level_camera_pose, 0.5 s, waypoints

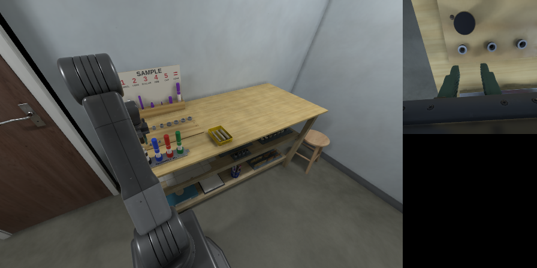R -340 587 604, 0 100 1, 90 0 44, 33. Base. Camera 1471, 0 65 76, 100 0 0
R415647401500600501590500544033 B500500500

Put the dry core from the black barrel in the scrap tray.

R427631377500600501590500544033
